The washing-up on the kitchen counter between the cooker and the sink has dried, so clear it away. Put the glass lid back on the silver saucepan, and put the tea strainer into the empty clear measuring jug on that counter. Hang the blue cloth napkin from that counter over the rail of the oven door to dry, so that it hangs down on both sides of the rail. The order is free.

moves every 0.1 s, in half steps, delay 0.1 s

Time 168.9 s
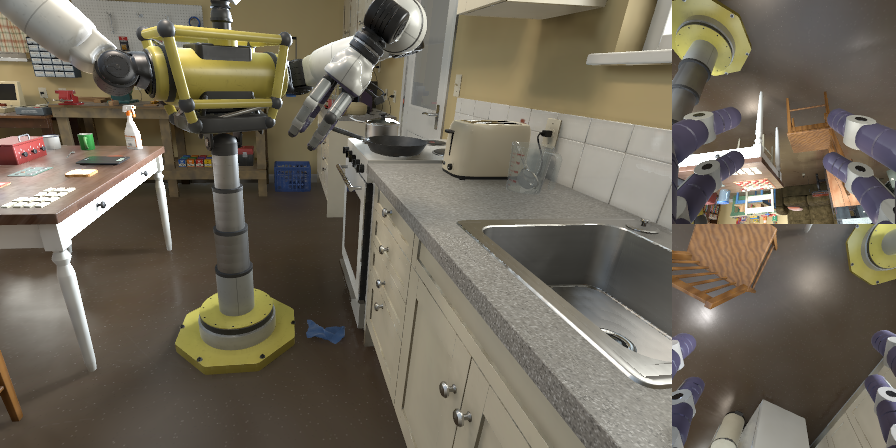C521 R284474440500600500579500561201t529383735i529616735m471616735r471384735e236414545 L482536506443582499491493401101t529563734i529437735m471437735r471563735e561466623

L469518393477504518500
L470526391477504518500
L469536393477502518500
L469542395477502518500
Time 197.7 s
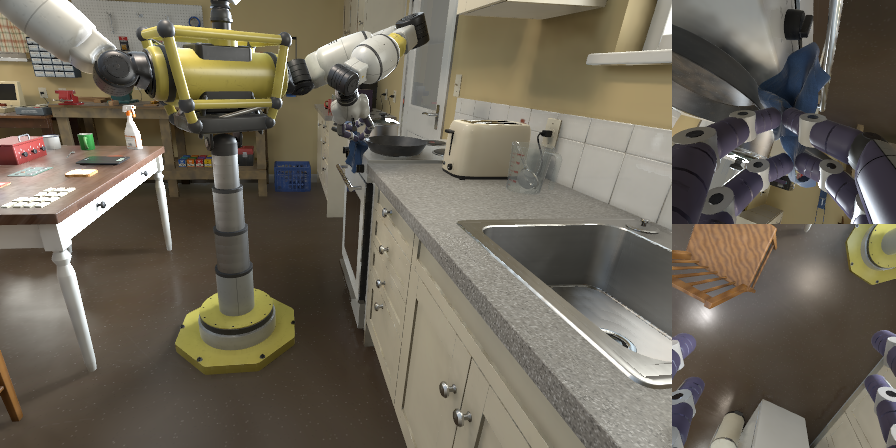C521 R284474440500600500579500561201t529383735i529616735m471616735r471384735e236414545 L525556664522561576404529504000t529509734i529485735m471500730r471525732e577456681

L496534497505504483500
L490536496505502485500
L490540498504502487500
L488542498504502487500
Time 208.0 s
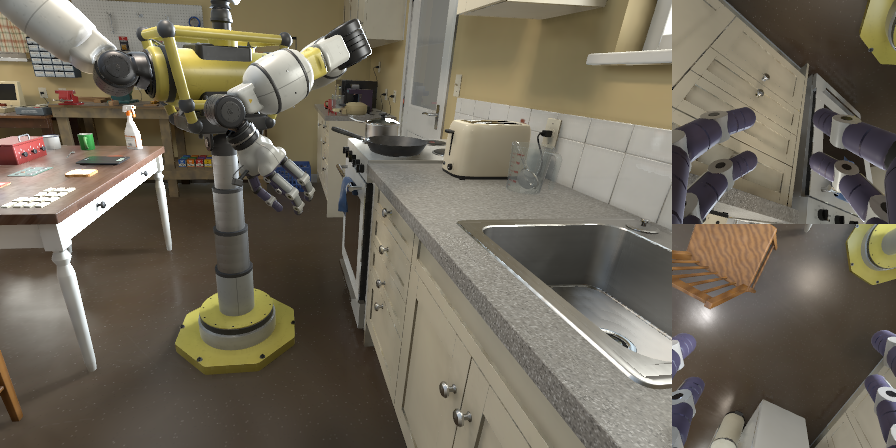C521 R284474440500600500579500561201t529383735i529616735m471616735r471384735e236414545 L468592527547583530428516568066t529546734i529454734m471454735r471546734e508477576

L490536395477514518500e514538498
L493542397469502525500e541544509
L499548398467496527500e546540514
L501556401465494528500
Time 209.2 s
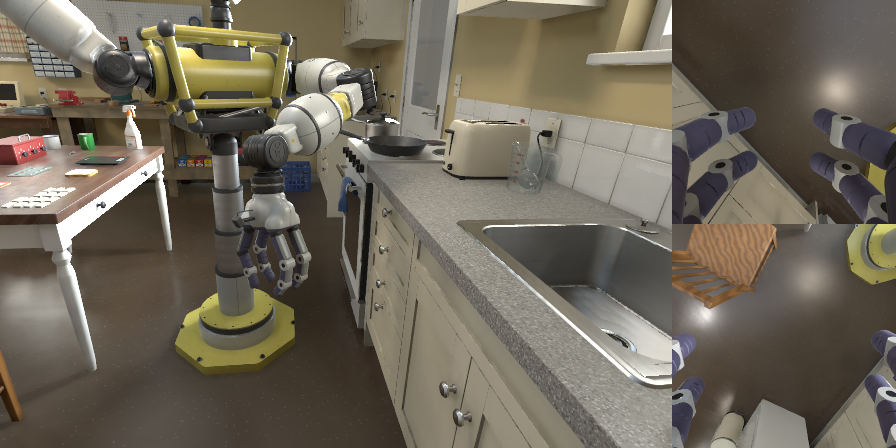C521 R284474440500600500579500561201t529383735i529616735m471616735r471384735e235414545 L463629464504598481420514558066t529546734i529454734m471454735r471546734e518512578

L506582420467494527500e518594525
L506584420467494527500e508596526
L504586419467494527500
L504586419467492525500
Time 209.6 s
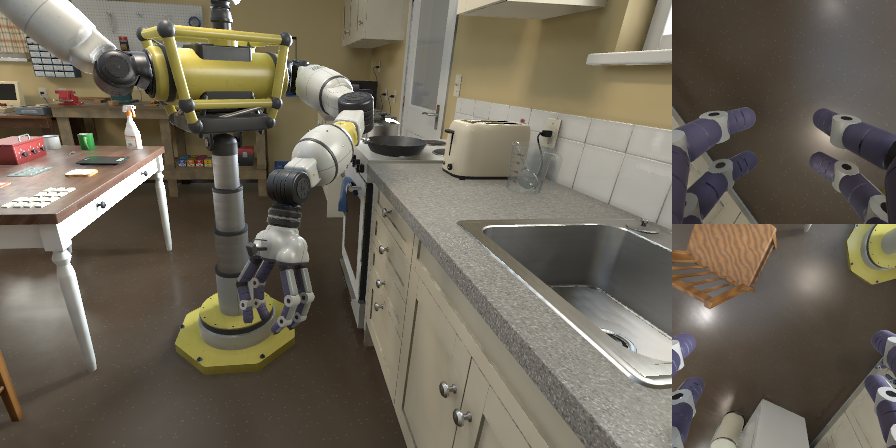C521 R284474440500600500579500561201t529383735i529616735m471616735r471384735e236414545 L463645447486592464415508553066t529546734i529454734m471454735r471546734e518531581

L503582421468490523500
L506570430470492519500
L507556446475492514500
L508542463480492509500
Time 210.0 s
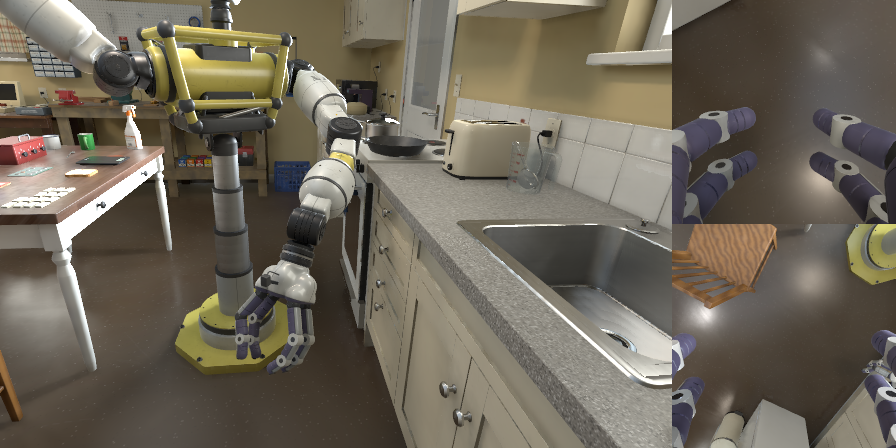C521 R284474440500600500579500561201t529383735i529616735m471616735r471384735e236414545 L462661430472581448413501549066t529546734i529454734m471454735r471546734e506553583

L506524479
hold
hold
hold
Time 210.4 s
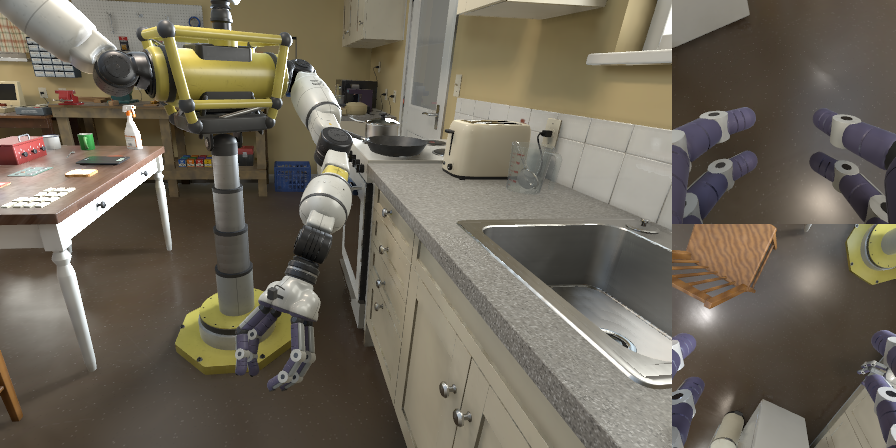C521 R284474440500600500579500561201t529383735i529616735m471616735r471384735e236414545 L463666425470575442411500546066t529546734i529454734m471454735r471546734e499560584

hold
hold
hold
L498502500
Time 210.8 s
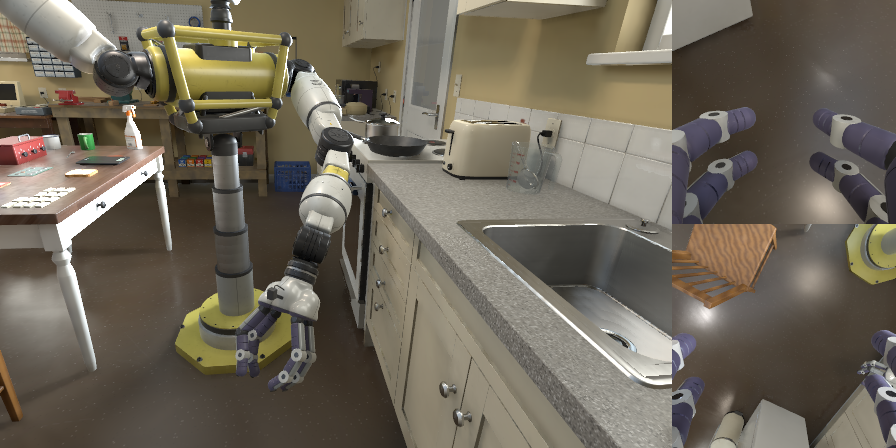C521 R284474440500600500579500561201t529383735i529616735m471616735r471384735e236414545 L463666425471575441411502546066t529546734i529454734m471454735r471546734e500560584

L494504501
L489506502498502500500
L487508504496504499500
L485512504494506499500
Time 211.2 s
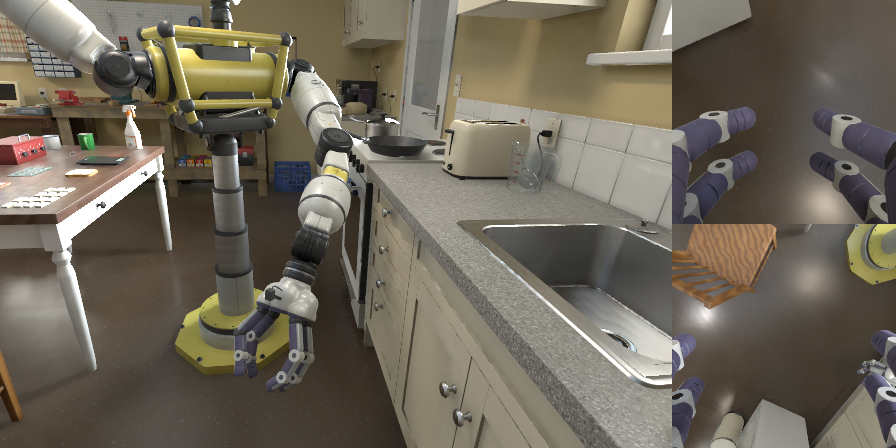C521 R284474440500600500579500561201t529383735i529616735m471616735r471384735e236414545 L461667425471575440411502546066t529546734i529454734m471454735r471546734e500561584

L481514505494506499500
L477518506494508499500
L472520507492508499500
L470520509490508498500e495532517
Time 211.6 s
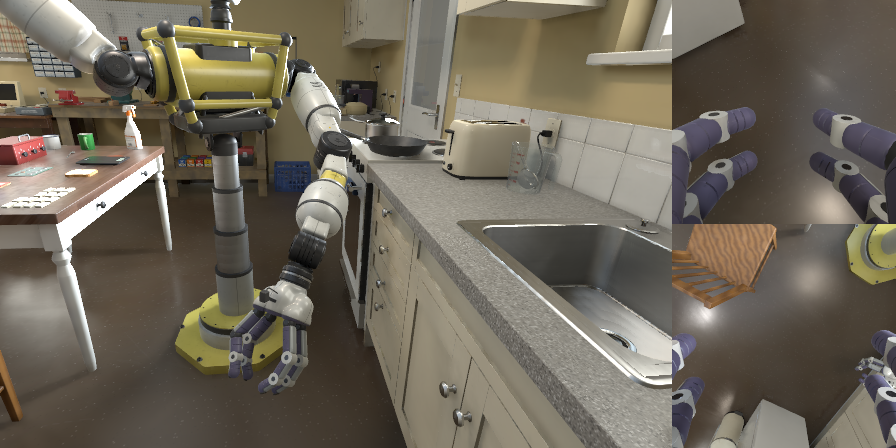C521 R284474440500600500579500561201t529383735i529616735m471616735r471384735e236414545 L457670426468573439414505551066t529546734i529454734m471454735r471546734e499564585

L468520509489508496500e494538521
L468524511489510496500
L464524510486510498500
L463524512484510497500e491542527
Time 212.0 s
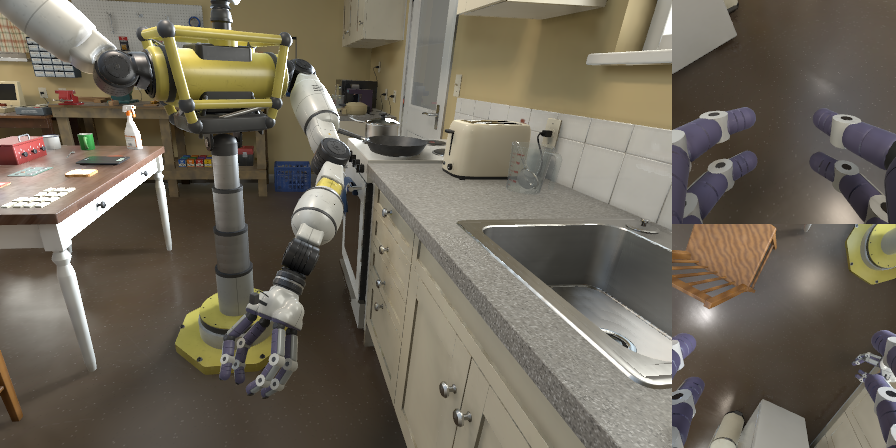C521 R284474440500600500579500561201t529383735i529616735m471616735r471384735e235414545 L450675428466569436418511556066t529546734i529454734m471454735r471546734e497571589

L463524514485510495500e489548531
L465524514483508493500e488550533
L465522514483508493500e486548534
L467522517481508493500e484550536
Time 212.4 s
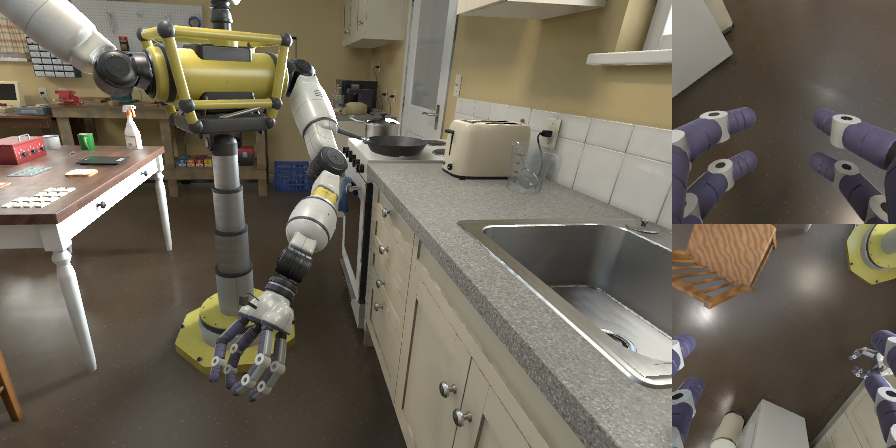C521 R284474440500600500579500561201t529383735i529616735m471616735r471384735e236414545 L442679430464563431423522560066t529546734i529454734m471454735r471546734e495580594

L471524517481508493500e481552539
L472524520479506492500e481554541
L474522520479506490500e478554545
L478520523478504488500e475554549
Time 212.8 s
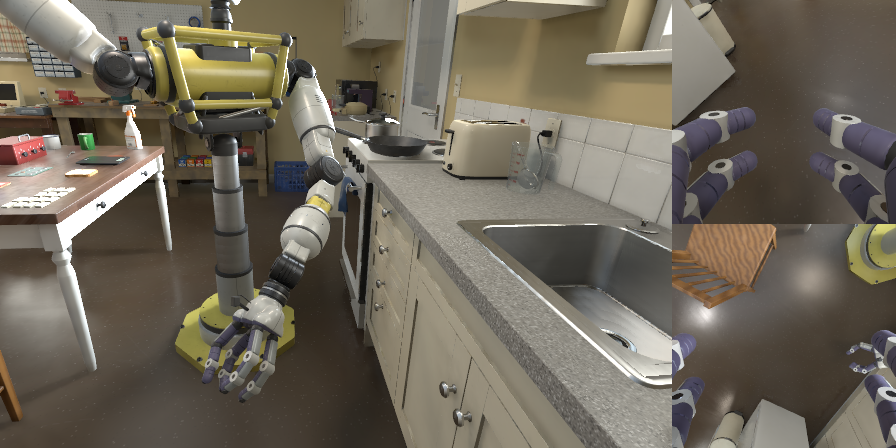C521 R284474440500600500579500561201t529383735i529616735m471616735r471384735e235414545 L436684434463555425429535561066t529546734i529454734m471454735r471546734e491590602

L482518523478504486500e473554550
L490520525476502484500e471554554
L494522525476500484500e471552554
L499522530478498484500e468550557
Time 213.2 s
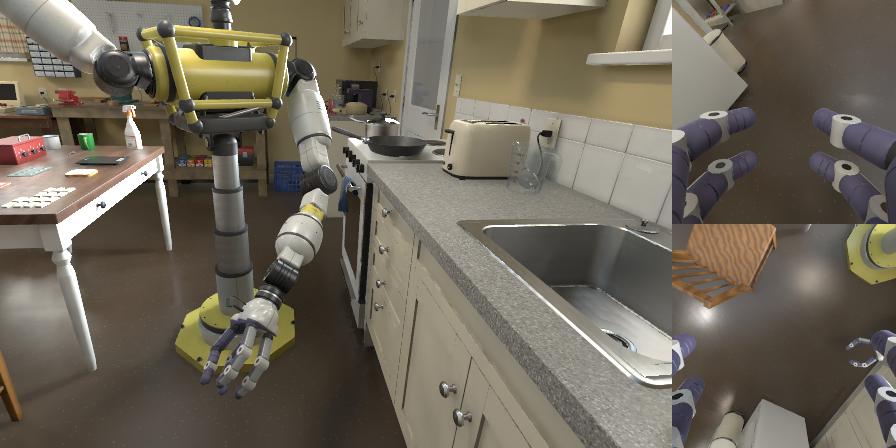C521 R284474440500600500579500561201t529383735i529616735m471616735r471384735e235414545 L433687438466547418436552556066t529546734i529454734m471454735r471546734e486600612

L506524534479498480500e467550561
L514522537479496478500e465550563
L520526540480494476500e465546565
L523526542482492477500
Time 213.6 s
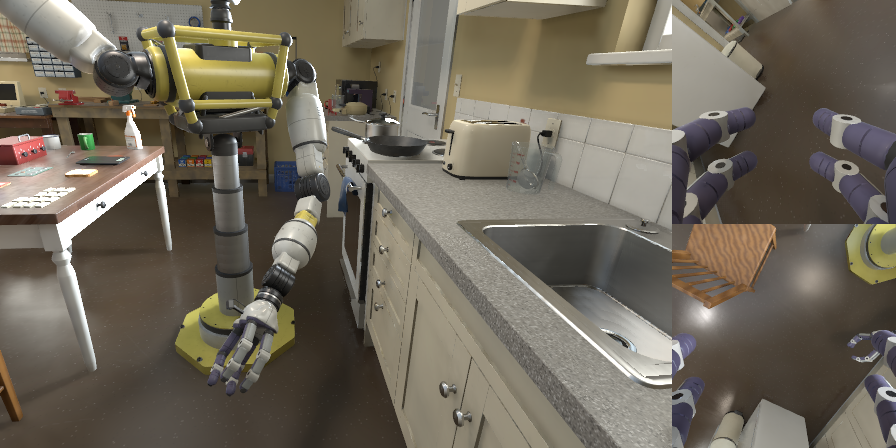C521 R284474440500600500579500561201t529383735i529616735m471616735r471384735e235414545 L435692445474540412445568547066t529546734i529454734m471454735r471546734e479610624

L528528547482492475500
L534528552484490473500
L539532557487490469500
L544534564487488467500
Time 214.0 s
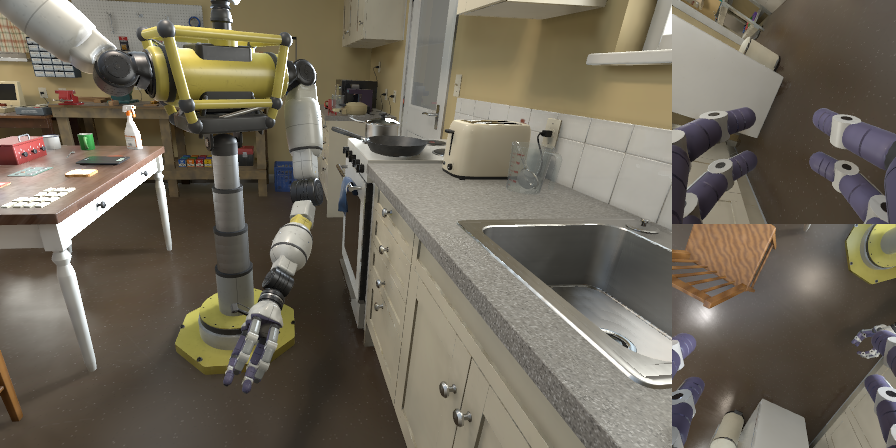C521 R284474440500600500579500561201t529383735i529616735m471616735r471384735e235414545 L443697455485533407458583536066t529546734i529454734m471454735r471546734e472619637

L550534565489486468500
L551538572492486466500e458526570
L552538578494486466500e462522569
L555538582496486465500e458520570
